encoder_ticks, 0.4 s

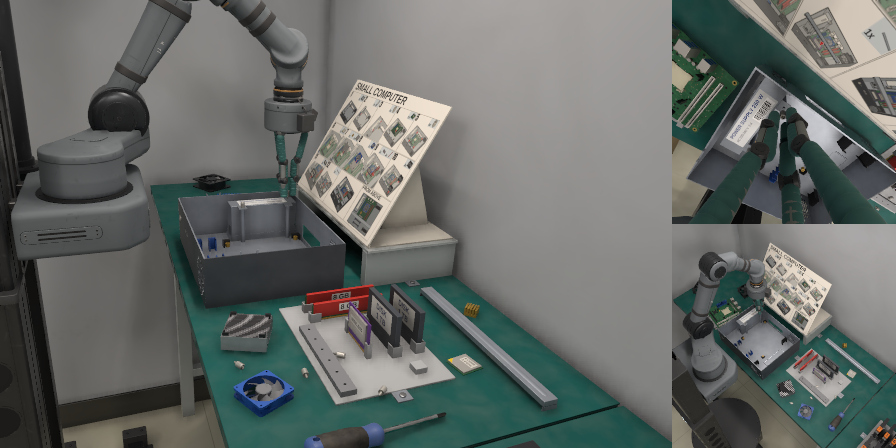R joints -65 66 22 111 -14 55 84, 463 136 120, 0 0 -100, 98 -18 0, 12. Torso joints 716. Base. Camera 104 -1002 491, 37 86 -35, 93 -37 5
1310,2801,2297,3306,1884,2678,3006,12,716,0,0,2048

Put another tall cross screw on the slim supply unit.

1310,2806,2305,3311,1895,2660,3000,9,716,0,0,2048
